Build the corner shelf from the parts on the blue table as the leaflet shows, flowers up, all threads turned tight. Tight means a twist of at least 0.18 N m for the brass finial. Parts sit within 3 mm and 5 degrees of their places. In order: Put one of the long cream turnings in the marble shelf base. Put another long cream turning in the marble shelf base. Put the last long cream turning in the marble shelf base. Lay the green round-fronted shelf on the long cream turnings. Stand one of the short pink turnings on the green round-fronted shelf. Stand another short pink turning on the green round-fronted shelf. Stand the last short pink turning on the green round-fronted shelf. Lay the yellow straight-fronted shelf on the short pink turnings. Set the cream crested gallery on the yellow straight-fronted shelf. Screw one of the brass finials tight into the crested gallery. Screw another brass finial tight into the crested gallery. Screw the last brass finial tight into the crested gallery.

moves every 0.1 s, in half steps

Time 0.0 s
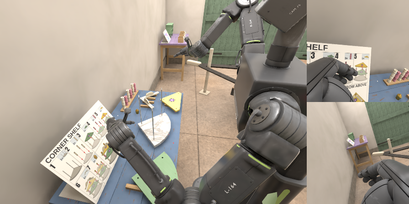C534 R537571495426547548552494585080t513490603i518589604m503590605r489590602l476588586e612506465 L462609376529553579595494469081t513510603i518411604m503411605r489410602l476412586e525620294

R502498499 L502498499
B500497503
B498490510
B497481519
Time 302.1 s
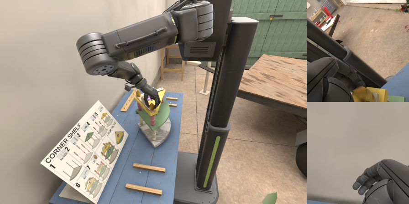C534 R478566542475584452411500546030t513518604i517561605m503560605r490561602l476562592e575492553 L494613409500600501404500528021t515478604i520444605m505445605r492466548l482466544e461530356

Lt496488497l500499499
Lr499499499
hold
hold
Lt495488497m501504499r500499499l500499499
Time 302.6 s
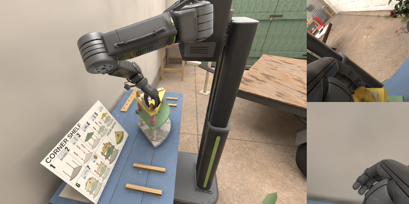C534 R478565541475584452411500546030t513518604i517561605m503560605r490561602l476562592e575492553 L494613409501600500407500536020t515478605i520445605m504445605r491465547l482466543e460530359

hold
Lt497494498i499502499m500502499
Lt501500500i499500500m499500500r500501501l500501501
Lt500501500i500499500m499499500l500501501
Lt500501500i500498500m500498500
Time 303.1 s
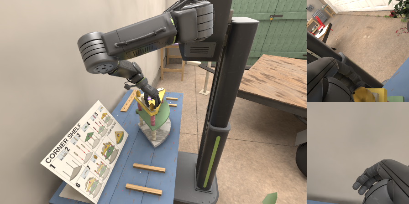C534 R478565541475584452411500546030t513518604i517561605m503560605r490561602l476562592e575492553 L494613409501600500407500536023t515480605i520444605m504445605r492465547l481465543e460530359

Lt500501500i501497500m500497500
Lt500502500i500497500m500497500
Lt499505500i500495500m500495500r500500502l500500501
Lt498504500m501496500r500501503l500500503
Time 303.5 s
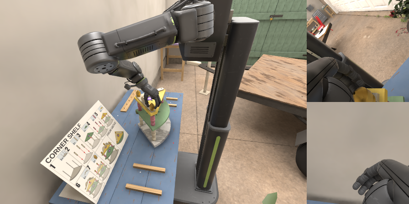C534 R478565541475584452411500546030t513518604i517561605m503560605r490561602l476562592e575492553 L494613409500600500407500536029t515482605i520440605m504441605r492466548l481466544e460530359

Lt498502500m501497500r500501503l501501502
Lr500500505l501501504
L501500497500494500500r500500504
L501498497500480500500l500501503e504498488
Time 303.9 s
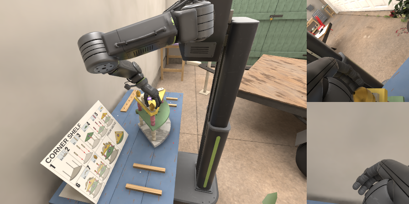C534 R478565541475584452411500546030t513518604i517561605m503560605r490561602l476562592e575492553 L494613409500600500407500536034t513484605i520438605m505438605r492467552l482467547e460530359

L501498497500460500500t499500500r500500502
L501498497500440500500l500500501
L501500497500426500500l500500501e523498436
L503500497500418500500
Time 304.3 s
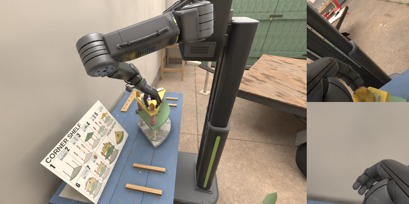C534 R478565541475584452411500546030t513518604i517561605m503560605r490561602l476562592e575492553 L494612409500600500400500506034t513484605i520438605m505438605r492466555l482467549e463530351

L501500497495428498500
L502500499485448495500
L499500503476468492500
L500500504468478488500
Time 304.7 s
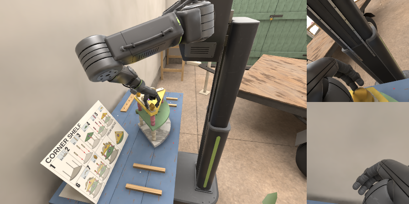C534 R478565541475584452411500546030t513518604i517561605m503560605r490561602l476562592e575492553 L494613409503600493404501471034t513484605i520438605m505438605r492466555l482467550e465530346

L498500507463482486500
L500500504463482486500
L500500504463482486500e483504547
L501500502465482487500
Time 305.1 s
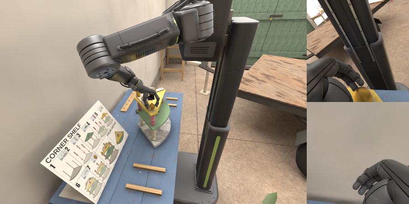C534 R478566542475584452411500546030t513518604i517561605m503560605r490561602l476562592e575492553 L494613409513595472408501460034t513484605i520438605m505438605r492466555l482467550e462531353

L500500500473486491500
hold
hold
L502500499
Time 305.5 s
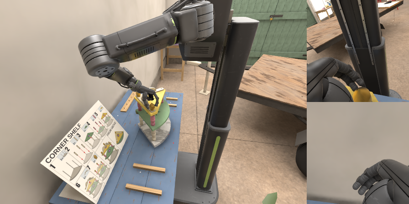C534 R478565541475584452411500546030t513518604i517561605m503560605r490561602l476562592e575492553 L494612409519591462411500455034t513484605i520438605m505438605r492466555l482467550e461532357

Lt500494500i500505500m500505500
hold
Lt500494500i500505500m500505500
Lt500499500i500505500m500505500
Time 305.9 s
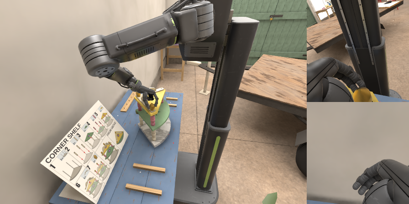C534 R478565541475584452411500546030t513518604i517561605m503560605r490561602l476562592e575492553 L494613410519591462411500455025t513480605i520443605m505443605r492466555l482467550e461532357

Li500505500m500505500
Li500505500m500505500
Lt500491498i499502499m500503499
Lt502478494i499507498m500507497r500499498l501500498
Lt503468488i498512496m499512494r500500497
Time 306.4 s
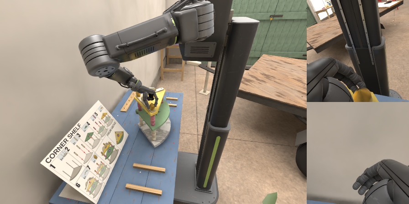C534 R478565541475584452411500546030t513518604i517561605m503560605r490561602l476562592e575492553 L494613410519591462411500455022t513480605i520445605m505445606r492466555l482467550e461532357

Lt503467487i498514495m499514493
Li498516494m499516492r500500498l501500498
Lr500500498
Lm500515493r500500498l500500498
Lt503468486r500500498l500500498
Lt502475491i497511497m500511496r500500498
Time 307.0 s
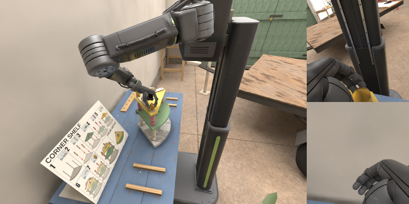C534 R478565541475584452411500546030t513518604i517561605m503560605r490561602l476562592e575492553 L494613410519591462411500455020t513478605i521446605m505446605r492466550l482467545e461532357

Lt502473490i497512496m500512495r500500498l500499498
Lt501475491i498511496m500511495r500500498
Lt501476492m500511495r500499498
L502500499500508500500l500499499
L504498499500524500500i498511497
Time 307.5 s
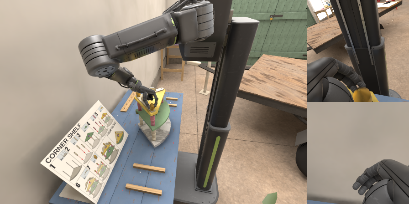C534 R478565541475584452411500546030t513518604i517561605m503560605r490561602l476562592e575492553 L494613410518591462410500457020t513479605i521446605m505446605r492466548l482466543e461532358

L504498499500540500500t501475491r499499499
L506498498500548500500t502472489i498513496m499513495l500499499e488500554
L506500498500550500500t502469487i498515495m500514494
L506500498500550500500t502468486i497516494r500499499
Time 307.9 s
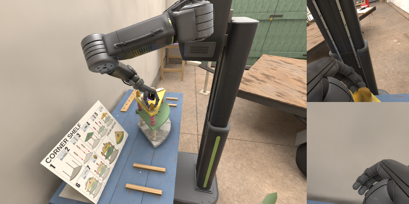C534 R478566542475584452411500546030t513518604i517561605m503560605r490561602l476562592e575492553 L494613410508591459402500482020t514478605i521445605m505446605r491465547l482465543e459532365

L506498498500550500500i497516494e488486566
L505498496500552500500r500499500e488476571
L505498496500550500500e490476572
L505498496500550500500e494476570
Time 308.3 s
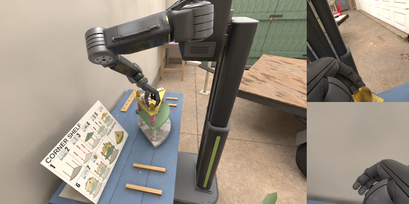C534 R478566542475584452411500546030t513518604i517561605m503560605r490561602l476562592e575492553 L494613410496591458401501512020t515478605i520445605m506446605r491464547l482465542e457530376

L505498496500550500500e497474573
L505498496500552500500
L504498494500552500500t499468486
L505498496501550502500e506492556
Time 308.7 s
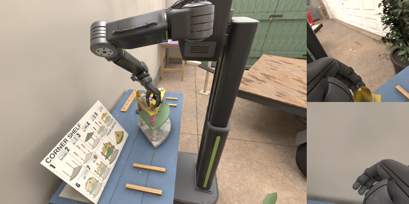C534 R478565542475584452411500546030t513518604i517561605m503560605r490561602l476562592e575492553 L494613410484591462409501540020t516478605i520445605m506446605r491464547l482465542e457527387

L505498496501550502500
L505498496501550502500
L503498497500542500500
L503498497500528500500
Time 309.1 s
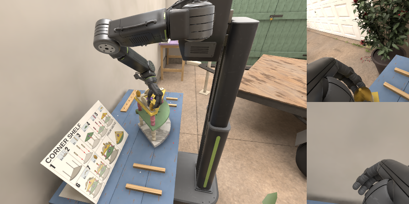C534 R478565541475584452411500546030t513518604i517561605m503560605r490561602l476562592e575492553 L494613409474591467422501563020t517478605i520446605m506446605r491464547l482465542e458526395

Lt496468486
hold
hold
L501498497501518502500t494468486i498515495
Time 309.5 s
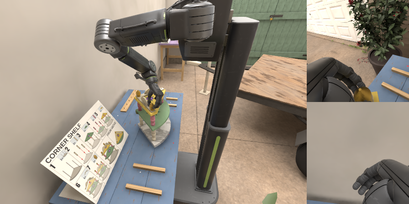C534 R478565541475584452411500546030t513518604i517561605m503560605r490561602l476562592e575492553 L494613409473591468425501566020t517478605i519446605m506447605r491464547l482465542e459526396

L503498497501534502500e509486541
L503498497501546502500e511496543
L503498497501548502500
L503498497500550500500
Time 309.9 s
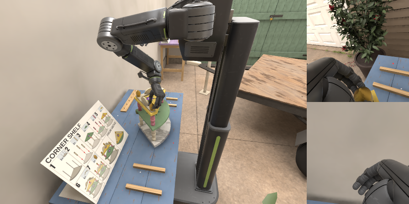C534 R478565541475584452411500546030t513518604i517561605m503560605r490561602l476562592e575492553 L495613409467591475440500580020t517478605i519446605m506447605r491464547l482465542e460525401

L503498497500548500500t492468486e514492544
L503498497500536500500
hold
hold
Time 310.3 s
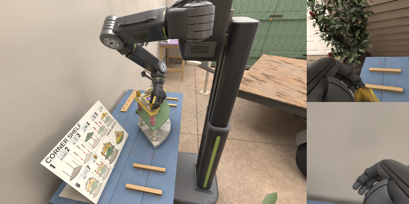C534 R478565541475584452411500546030t513518604i517561605m503560605r490561602l476562592e575492553 L495613409463591482458501591020t517478605i519446605m505447605r491464547l482465542e462524406

L502498499501504502500t491468486
hold
Lt490468486i499515495m499513495
hold
Lt496484495i500508498m500506498
L502498499t501500500i499500500m501500500
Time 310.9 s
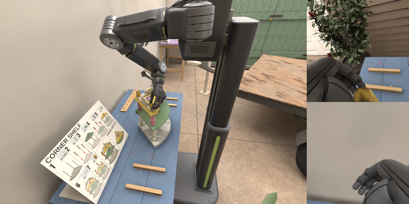C534 R478565541475584452411500546030t513518604i517561605m503560605r490561602l476562592e575492553 L494613409462591482458500591020t516478605i520446605m504446605r491464547l482465542e462524407

Lt501501500i499499500m501499500
Lt500502500i499499500m501498500
Lt499502500i499499500m501498500
Lt499503500i500498500m500498500
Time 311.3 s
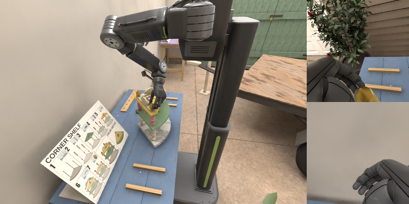C534 R478565542475584452411500546030t513518604i517561605m503560605r490561602l476562592e575492553 L495613409462591483459500591025t517481605i519443606m505444605r491464547l482465542e462524407

Lt498506499i500493499m500493500r500501503l500501503
Lt497504499m500492500l500501502
Lt497502500i501497500m500495501r500502506l501502505
Lm500499500l500501502
